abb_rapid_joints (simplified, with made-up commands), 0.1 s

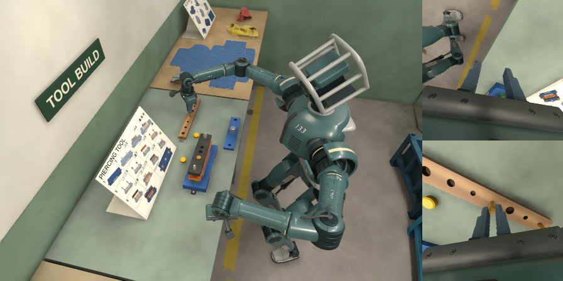R joints 89 54 -90 69 -91 89 -6, 542 -416 68, 0 -1 -100, 34 -94 1, 12. L joints 121 59 -123 95 -61 78 -67, 469 296 142, -2 -26 -97, 100 -8 0, 42. Torso joints 372. Base. Camera 553 790 1122, -7 -67 -74, -99 12 -2
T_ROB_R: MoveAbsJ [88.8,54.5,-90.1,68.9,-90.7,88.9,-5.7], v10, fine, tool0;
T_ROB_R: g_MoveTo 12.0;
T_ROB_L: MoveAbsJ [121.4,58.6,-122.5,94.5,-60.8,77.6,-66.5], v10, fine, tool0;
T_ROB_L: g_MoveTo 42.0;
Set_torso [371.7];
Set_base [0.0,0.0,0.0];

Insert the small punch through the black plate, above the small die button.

T_ROB_R: MoveAbsJ [89.1,54.5,-90.0,68.9,-90.7,89.3,-5.7], v20, fine, tool0;
T_ROB_R: g_MoveTo 0.4;
